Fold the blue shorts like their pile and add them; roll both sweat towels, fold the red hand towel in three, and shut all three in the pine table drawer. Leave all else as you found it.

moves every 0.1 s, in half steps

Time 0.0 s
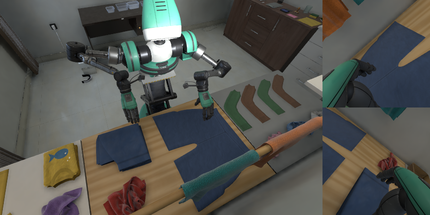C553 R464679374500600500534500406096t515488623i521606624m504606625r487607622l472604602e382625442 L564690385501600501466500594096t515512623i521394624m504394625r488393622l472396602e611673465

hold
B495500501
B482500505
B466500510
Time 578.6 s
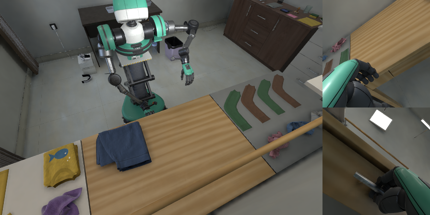C553 R491759409538534414513406469000t514549620i523548622m504550622r488547620l473553608e411708475 L550709472495599490459507591056t515489624i521418626m504418625r488418622l472415609e570655580

R499496498t502498500i498504501m500509502r499513502l499509501
R498496501t501477504i498519503m500515502r500517502l499515501
R497496502t501472504i499522502m500520502r500520501l500517500
R498496504i500517502r500513500
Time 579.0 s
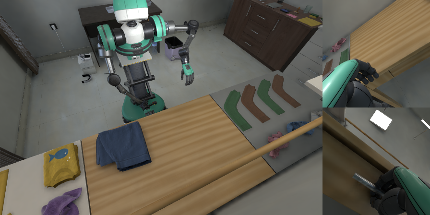C553 R490758410538534414514406469011t514533624i521558624m504561623r488563621l472567610e409708475 L550709472495599490460507591056t515489624i521418626m504418625r488418622l472415609e570655580

R497496502t501488501i500518502m500515503r500510500l501508500
R497496502i499515502m500512503r500504500
R497496502i499514501m500511502
R497494502i499511501
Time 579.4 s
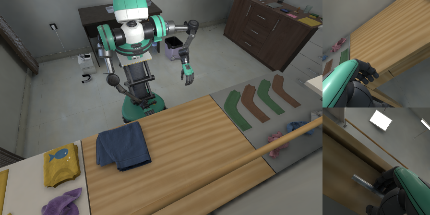C553 R490758411538534414514406469037t515521625i521572625m504574625r488573621l473575610e407708474 L550709472495599490460507591056t515489624i521418626m504418625r488418622l472415609e570655580

R497494502
R496496505
R496496508m500499501
R495494514i500499500m500495500
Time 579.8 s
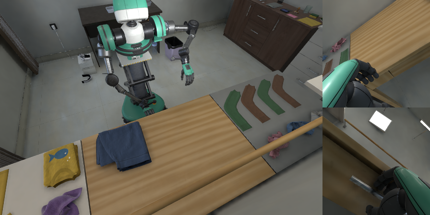C553 R489757412538534414513406469043t515521625i520580626m504579626r488573621l473575610e406708474 L550709472495599490460507591056t515489624i521418626m504418625r488418622l472415609e570655580

R492494516i501494500m500494500
R490492520i501493500
R488490524
R487488527
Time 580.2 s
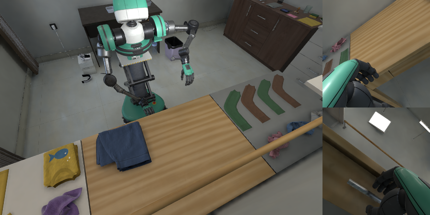C553 R487755417538534414514406469037t515521625i521573626m504573626r488573621l473575610e401708473 L550709472495599490460507591056t515489624i521418626m504418625r488418622l472415609e570655580

R487490529
R489490528
R489490523
R492492513
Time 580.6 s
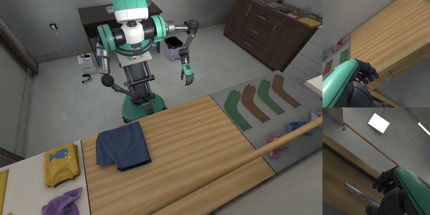C553 R485753422538534414514406469037t515521625i521573626m504573626r488573621l473575610e396708474 L550709472495599490460507591056t515489624i521418626m504418625r488418622l472415609e570655580

hold
hold
hold
R494490509504500502500t500495500i500505500m500505500r500506500l500505500 Lt500505501i500494500m500494501r500494500l500494500
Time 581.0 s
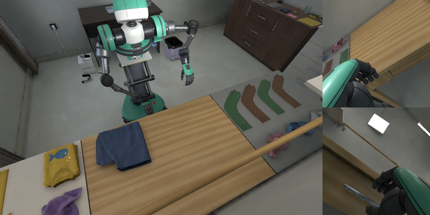C553 R484753423538534414514406469037t515521625i521573626m504573626r488573621l473575610e396708474 L550709472495599490460507591057t515489624i521418626m504418625r488417622l472415609e570655580

R489478518511498504500t500490500i500510500m500511500r500511500l500510500 Lt500511501i500489500m500488501r500488500l500491498
R477466527516498508500t500485500i500515500m500515500r500514500l500512500e445476479 Lt500516500i500485500m500484500r500484500l500488496
R471454529519498509500t500482500i500517500m500517500r500517500l500513498 Lt500517499i500486500m500483500r500483500l500488494
R467450527522498509500t500481499i500518499m500518499r500515500l500513496 Lt500513498i500490499m500487499r500489500l500489495
